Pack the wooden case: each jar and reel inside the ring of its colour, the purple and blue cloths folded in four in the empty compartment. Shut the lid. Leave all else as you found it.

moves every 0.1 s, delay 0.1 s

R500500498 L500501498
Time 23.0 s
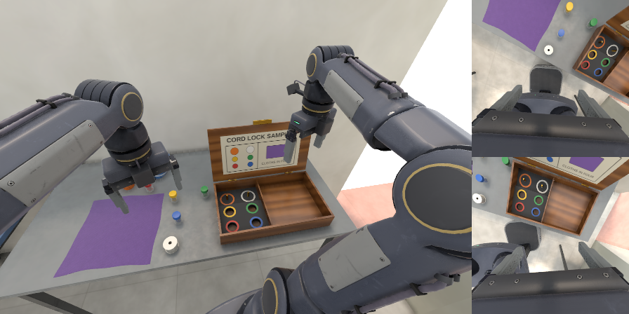C542 R546589351500600500585500553110e553539274 L451594317500600500585500553110e431540241 E467541

E510502
E535508
E565516
E587521
E588521
R499501499 L499500499 E566516
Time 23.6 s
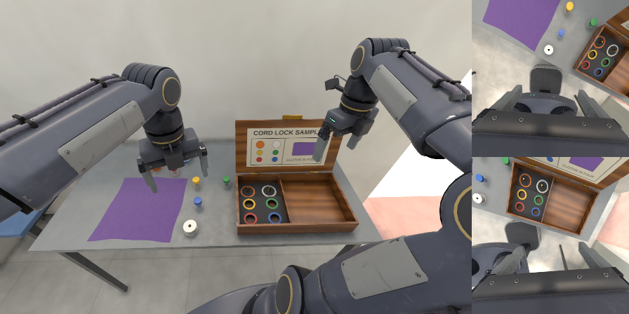C545 R570588340500600500594500535110e561538262 L470593325500600500594500535110e435538254 E479544

hold
hold
hold
hold
hold
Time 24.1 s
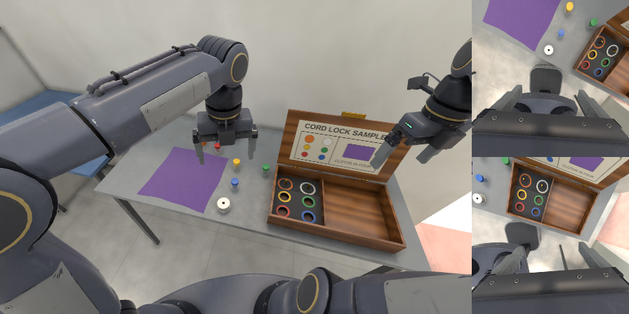C548 R593587321500600500599500513110e567537247 L493591329500600500599500513110e443537268 E492547

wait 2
B503503496
B512509487
B523517474
B534524462
B542530452
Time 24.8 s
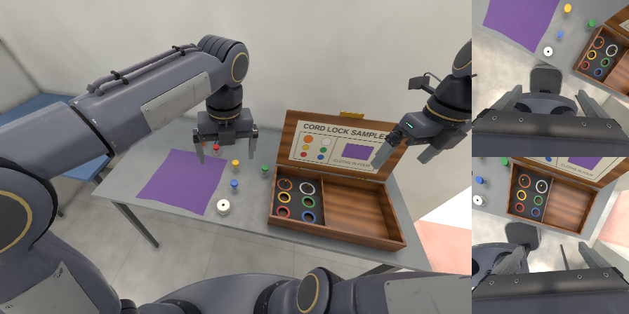C548 R593587321500600500599500513110e567537248 L492591329500600500599500513110e442537269 E492547

B549535446
B552537443
B554538439
B552536441
B549534445
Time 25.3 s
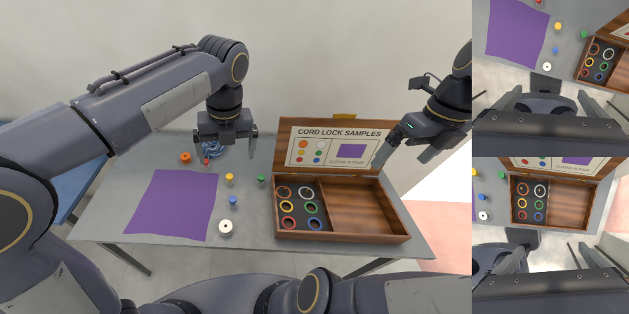C548 R593587321500600500599500513110e568537247 L493591329500600500599500513110e444537268 E492547

B543530452
B533524463
B522517474
B511509486
hold
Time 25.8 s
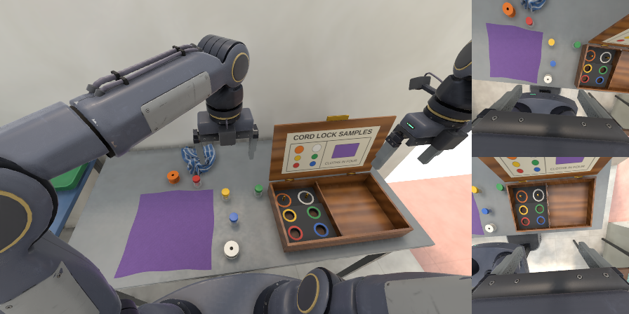C548 R594587320500600500599500513110e568537246 L493591329500600500599500513110e444537267 E492547

hold
hold
hold
hold
hold
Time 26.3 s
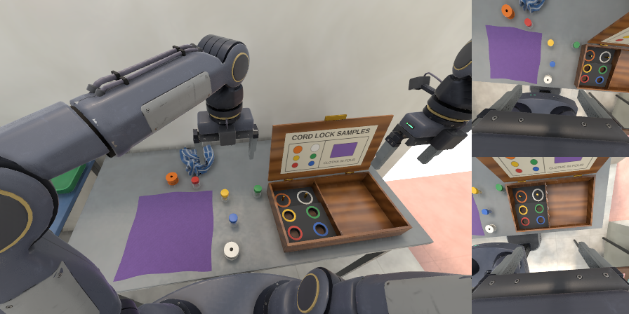C548 R593587321500600500599500513110e567537247 L493591329500600500599500513110e443537268 E492547

hold
R493505499500500500460 L495505502500500500466
R486511500500500500460 L489511507
R474520501500500500460 L479521514
R464527502 L473528518
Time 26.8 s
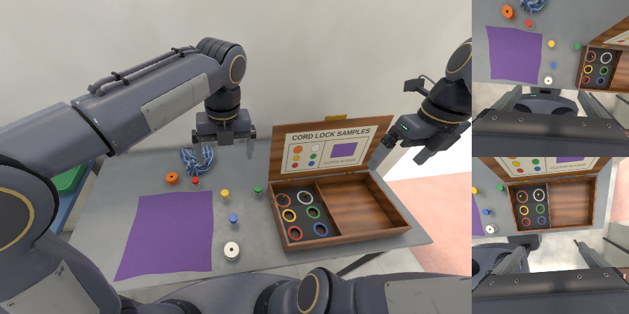C548 R591589321500600500599500513110e567537247 L491593331500600500599500513110e443537269 E492547

R456533502500500500463 L468533522
R455535502 L467535524
R454536502 L465536525
R454536502 L465536525
R454535503 L466535525
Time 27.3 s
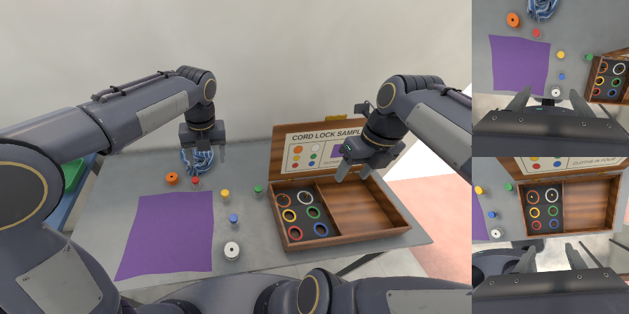C548 R570605323500600499599500513058e568537246 L476609342500600499599500513076e439540274 E492547

R454535503 L466536524
R454536503 L466536525
R454536502 L466536525
R455535502 L467535525
R454536502 L466536525
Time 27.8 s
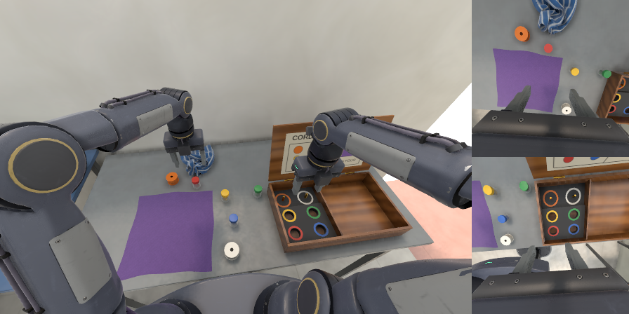C548 R547623325500600499599500513058e572538256 L459627356500600499599500513076e436545285 E492547

R454536503 L466535525
R454536504 L466536525
R454536503 L466535525
R455535503 L466535525
R454536502 L466536525
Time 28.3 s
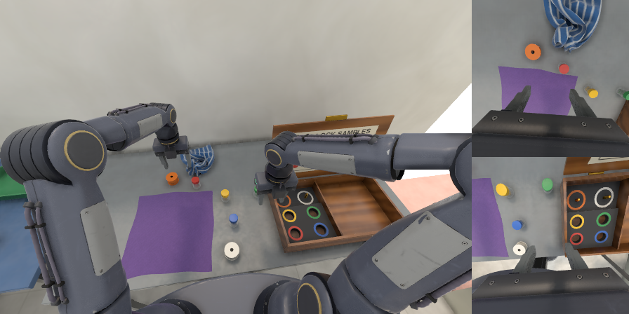C548 R524641327500600499599500513058e573543282 L441645369500600499599500513076e432555298 E492547

R455535503e473520552 L468536524
R455536502e468522548 L471536521
R457536503e464522543 L476537517
R470534502501500500500e469519531 L487534509
R483530501 L495530503501500500500
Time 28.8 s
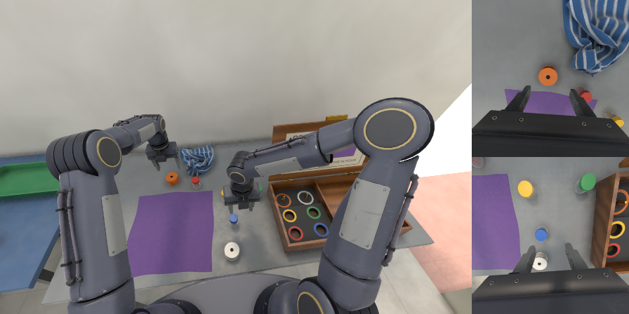C548 R501660329500600499599500513058e558553308 L426664381500600499599500513076e427571311 E492547

R494519499 L500518499
L501506499
hold
hold
hold
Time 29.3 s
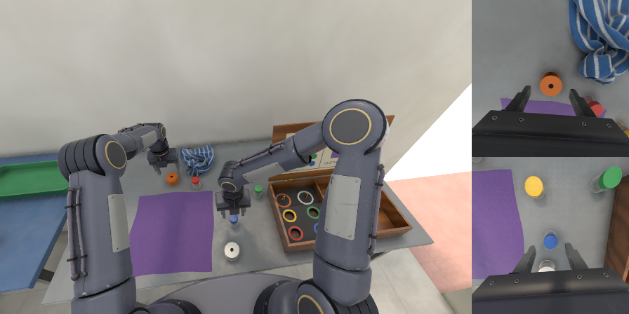C548 R496668329500600500599500513058e552557314 L425672382500600500599500513076e426576313 E492547

hold
hold
L501501498
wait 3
R501514499 L501512500
R501527500 L501525500
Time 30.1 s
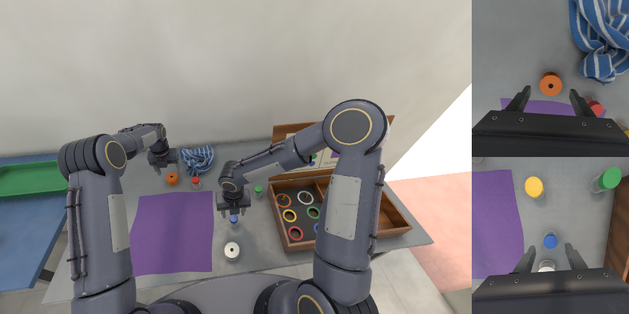C548 R496668329500600500599500513058e552557314 L425672382500600500599500513076e426575313 E492547

R501533500 L501533500
R500530500 L500530500
R501518499 L500518499
R501507499
hold
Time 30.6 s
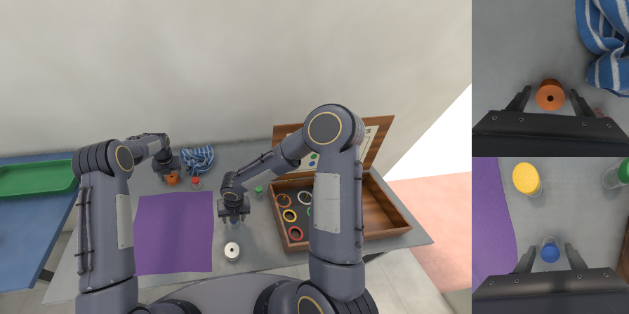C548 R497681329500600500599500513058e546563320 L425685382500600500599500513076e427583317 E492547

R500501499500500500469 L501500499500500500470
hold
hold
hold
hold
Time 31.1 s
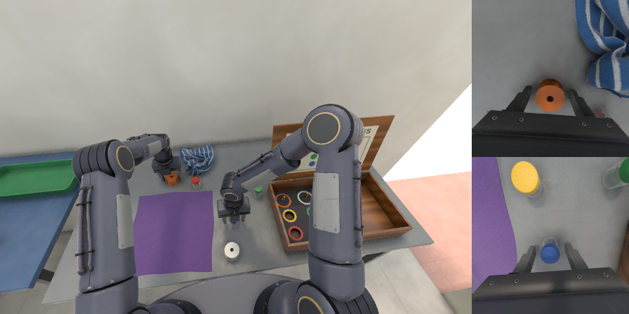C548 R496681329500600500599500513052e546563320 L425685382500600500599500513066e426583317 E492547

hold
L500500499
hold
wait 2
R500487499 L500486499
R501472499 L501471499
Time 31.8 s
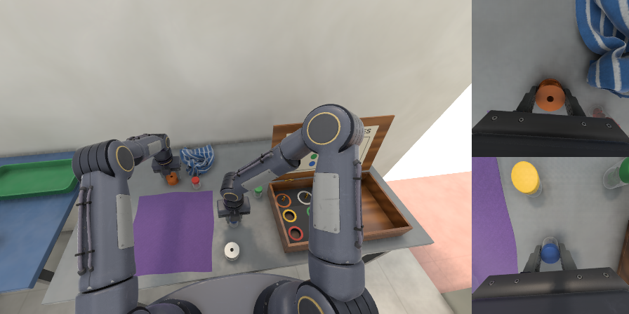C548 R496681329500600500599500513033e546563320 L425685382500600500599500513051e426583317 E492547

R504457499e524480480 L501454499
R510454499e529480476 L504449498
R526463500 L518454494
R544480500 L536468488
R555493501 L548486484
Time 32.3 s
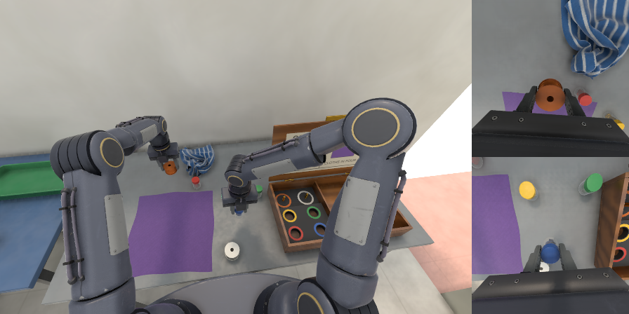C548 R504661330500600500599500513033e558554309 L430663381500600500599500513051e428571311 E492547

R557498502 L554495483
R557499502 L556500481
R557499501 L556501481
R558499501 L557501480
R557500501 L556501481
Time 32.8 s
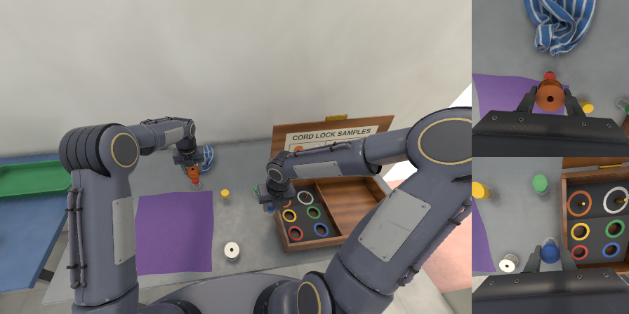C548 R532659331500600500599500513033e574548294 L457660372500600500599500513051e440562306 E492547

R557499502 L557501481
R556499501500500500500 L556501481
R556499501e512498478 L555500481
R556499501e511499482 L555500482
R557498502 L556501481
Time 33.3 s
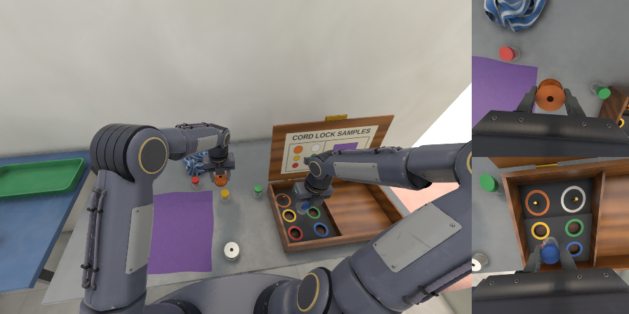C548 R562659332499600500599501513033e581546280 L486660362500600500599500513051e455560304 E492547

R556499502 L556500481
R556499501 L555501481
R555499501 L555500483
R555498501 L556500487
R556498501 L557500491
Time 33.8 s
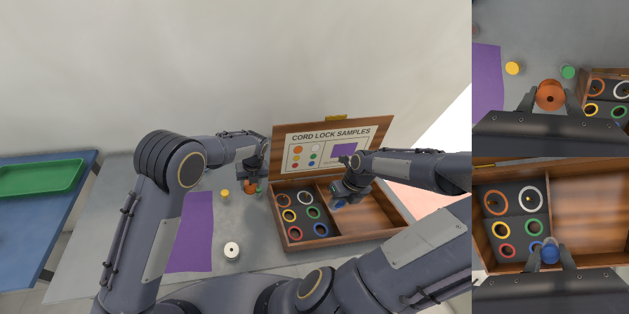C548 R591658333499600500599501513033e585546275 L515660353500600500599500513051e471562301 E492547

R555499502 L556501497
R557499502 L558502502
R555499501 L553508504
R555498501 L546515503
R548499500e519516503 L527524501
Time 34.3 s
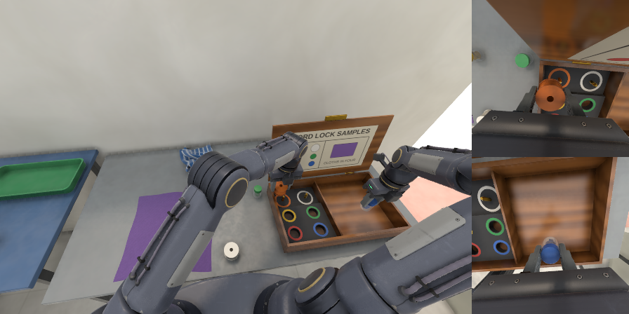C548 R620657333499600500599501513033e592551277 L544663353500600499599500513051e489576301 E492547

R541499500 L510528500
R529499500 L500520500
R517499500
R508500499
hold
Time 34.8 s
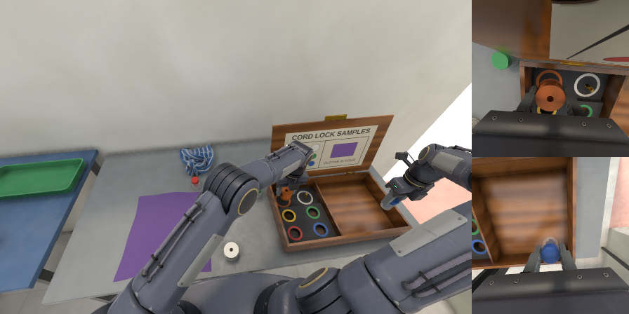C548 R637657334500600500599500513033e599558278 L549671354500600500599500513051e495586302 E492547

hold
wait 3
R498500499 L498501498
hold
hold
hold
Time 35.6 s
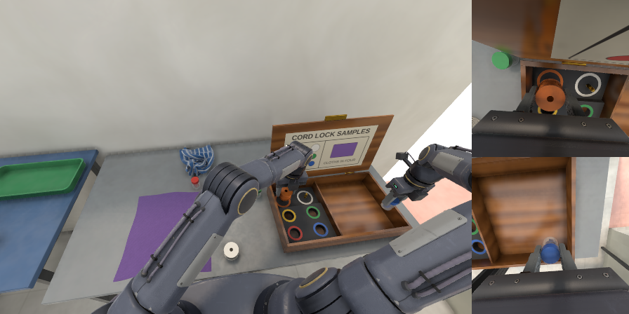C548 R637657334500600500599500513033e599558278 L548671353500600500599500513051e495586302 E492547

R499500499 L499506500501500500500
L498513500
L498517499
L499518499
L499517499
L499516500500500500510
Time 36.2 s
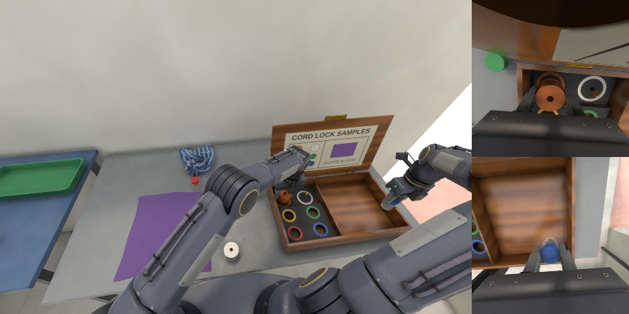C548 R637657334500600500599500513033e599558278 L548677354500600500599500513051e496589303 E492547

L499510499500500500507
hold
hold
L499500499
R499500499
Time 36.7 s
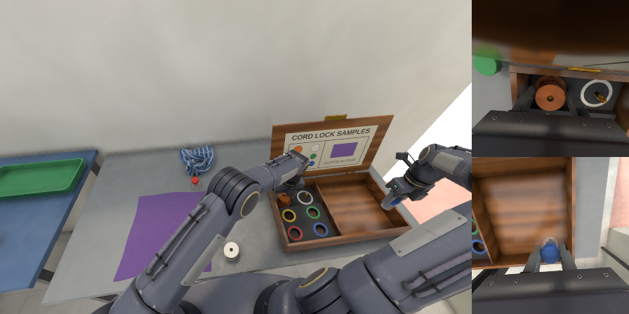C548 R637657334500600500599500513033e599558278 L548681354500600500599500513061e496591304 E492547

hold
hold
R490500497 L499487499
R479500494 L499473499
R466499491 L496459499
R456500488 L489456498
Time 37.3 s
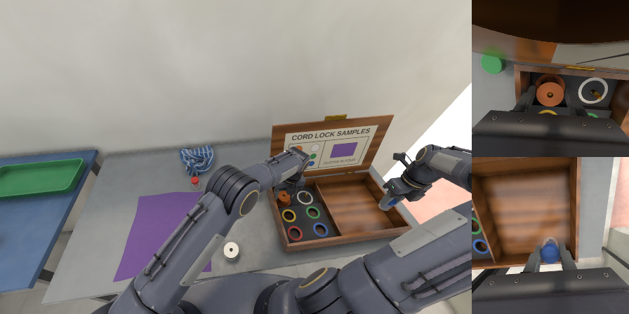C548 R633657333500600500599500513033e597556277 L548676354500600500599500513058e495588303 E492547

R450500487 L472467500
R448500486 L455484501
R448500487 L444497503
R449500487 L444499503
R449500486 L444500502
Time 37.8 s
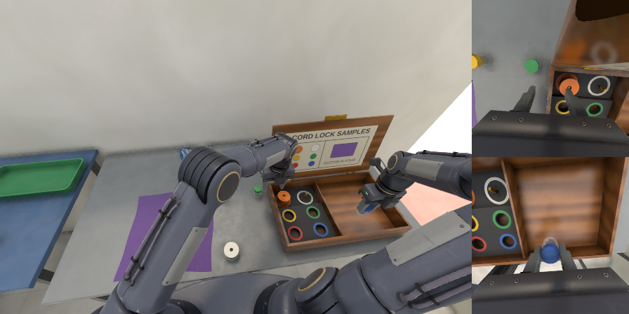C548 R609657327500600500599500513033e587547272 L532663355500600500599500513058e484572302 E492547

R449500486 L444500502
R449502487 L444501502
R452506488 L444501502
R465518491 L445501502
R480530494 L447502503
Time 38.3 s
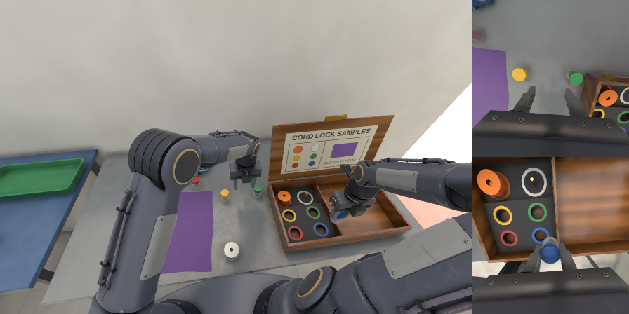C548 R583657321500600500599500513033e580542268 L504663357500600500599500513058e467562302 E492547

R492535497e519515523 L460510502
R497530498 L475516501
R499517499 L491513499
hold
hold
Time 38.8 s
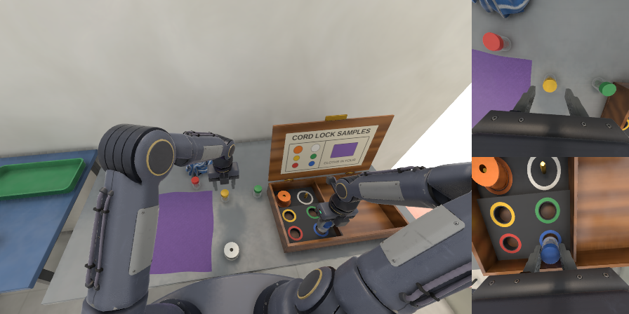C548 R578671320500600500599500513033e586548277 L487667358500600500599500513058e457560303 E492547

L499500499
R500501499 L499503499
R500507499 L499514499
R499514499501500500500 L500526498
R499518500 L500532498
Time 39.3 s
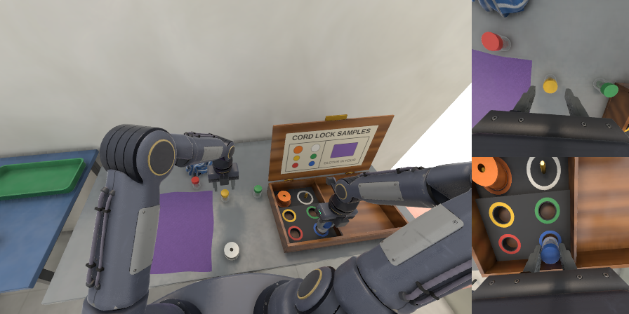C548 R578672320500600500599500513033e587548278 L487669358500600501599500513058e458561304 E492547

R499517500 L499529499
R499511499 L499519499
L499508499
hold
R499500499500500500510 L499500498500501500469
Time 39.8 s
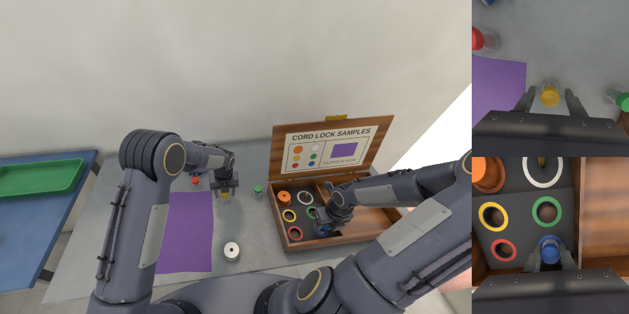C548 R578678320500600500599500513033e589552283 L487681358500600500599500513058e460567308 E492547

R499500499500500500509
L499500499500500500500
hold
R500501499
hold
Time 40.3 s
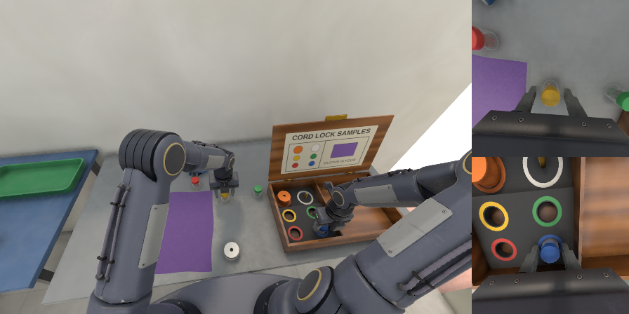C548 R578678320500600500599500513043e589552283 L487681357500600500599500513047e460567309 E492547

hold
hold
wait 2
R499488499 L500489499
R500475499 L500475499
R505465500 L501460498
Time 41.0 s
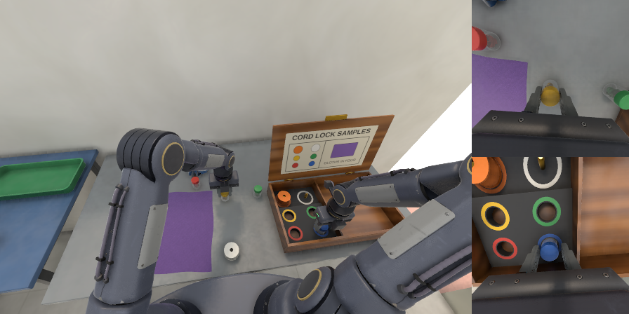C548 R578675320500600501599500513042e589551281 L487678357500600500599500513033e460566308 E492547

R514462502 L504454497
R529472507 L519462492
R542486510 L535476487
R551495512 L547488483
R551497512 L549495482
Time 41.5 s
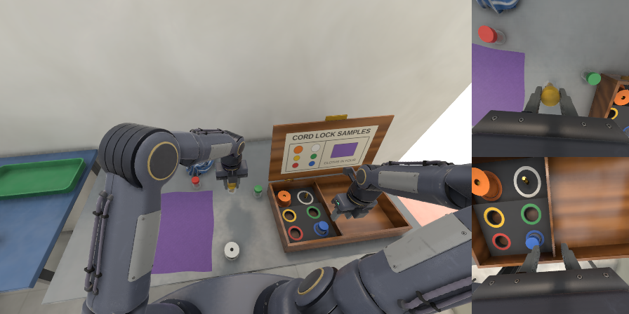C548 R592661324500600501599500513042e584545271 L497660354500600500599500513033e461558300 E492547

R550496512 L550497481
R549496511 L549497481
R549495511 L549497481
R549496511e519515506 L549498481
R548496511e520517506 L549498481
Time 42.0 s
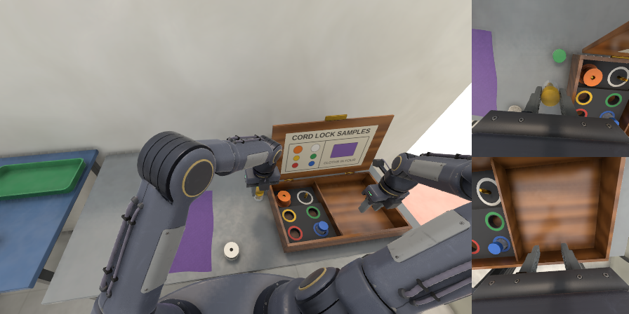C548 R618659330499600500599501513042e591550274 L522658345499600500599501513033e475559295 E492547

R546496511e519518507 L550498480
R535497508 L550498481
R522498505 L547501482
R510499502 L534515486
R503499500 L519530492
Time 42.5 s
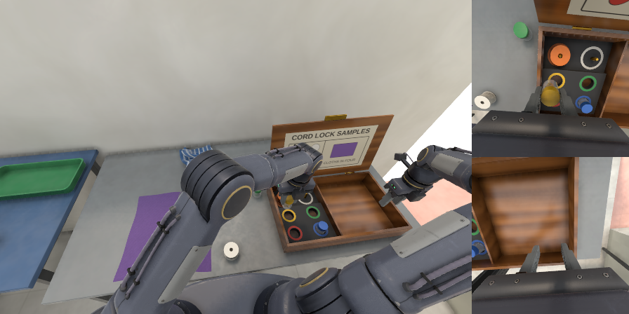C548 R636658334499600500599501513042e599558278 L547658335499600500599501513033e490566291 E492547

L507535497
R499500499 L502529499
L499517499
hold
hold
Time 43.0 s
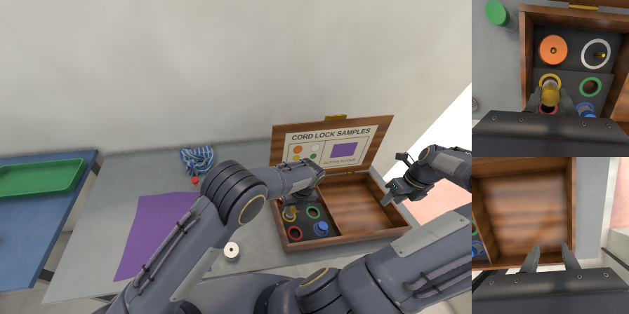C548 R637657334500600500599500513042e600558278 L551671334500600500599500513033e496574293 E492547

L499500499
L499502499
L499508499
L499514500
L498517500500500499500
L499517499500500499510
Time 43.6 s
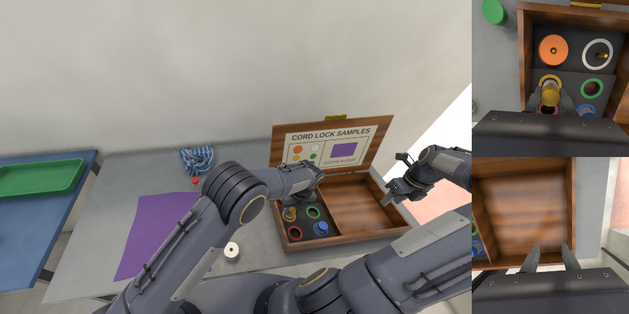C548 R637657334500600500599500513042e600558278 L551674334500600500599500513033e497575293 E492547

L499512499500500500509
hold
hold
hold
hold
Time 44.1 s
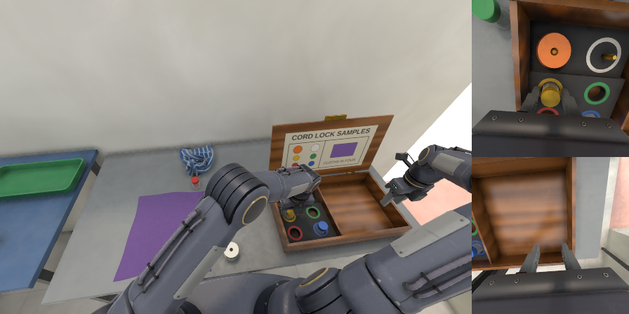C548 R637657334500600500599500513042e600558278 L550678335500600500599500513042e498578294 E492547

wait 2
R491501500500502500516 L499486498
R481501501501505499500 L497472499
R466501503501509499500 L488462503
R455501505502512499500 L476465508
R446503507502514500500 L462477515
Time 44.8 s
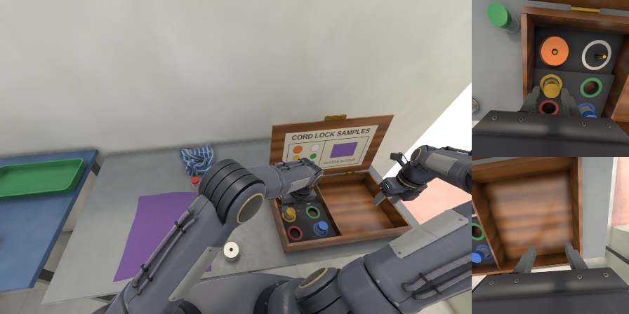C548 R630658335501600501600499506058e597556278 L549669335500600500599500512042e494572293 E492547

R444503507502515500500 L451492518
R442503507502515499500 L445500521
R443502507502515499500 L446501521
R443503506502515499500 L446501521
R442503507502515500500 L445501521500500500516
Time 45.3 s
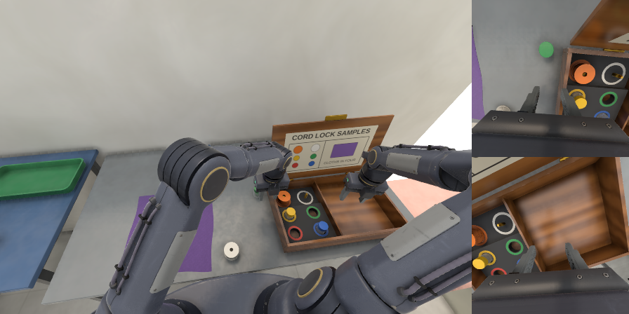C548 R602659339503600504598498481058e588549279 L526663345500600500599500513042e480563297 E492547

R441503506502516500500 L445501521
R443503507502516500500e490499512 L446501520
R441503507502516499500e490500516 L444500521
R443503507502515499500 L446500520
R442503506502516500500 L445500521
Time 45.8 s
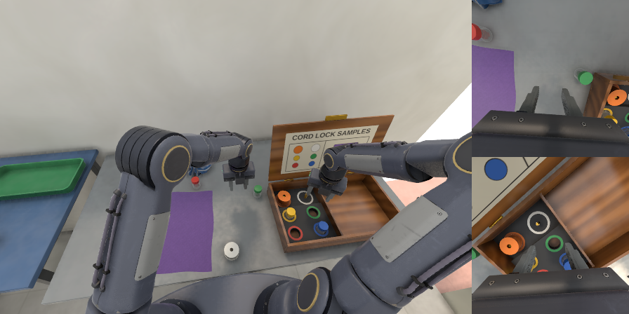C548 R573660344506600507589498455058e582548285 L498663356500600500599500512051e463560302 E492547

R443503506502516500500 L446501520
R442503506502516500500 L445501521
R442504507502515499500 L445501521
R443504508503516499500 L445501521
R444503511503516500500 L447502520
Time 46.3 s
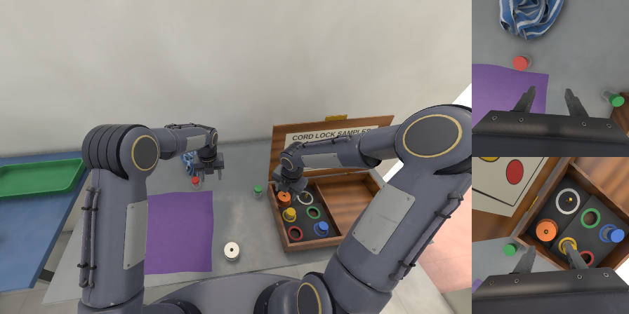C548 R543662348509599508574499433058e571549298 L471663367500600500599500512058e448562306 E492547

R455502523502512500500e474513528 L461510514
R469504534501507500500e481518529 L477517508
R483511533 L490514504
R493517522
R499513509
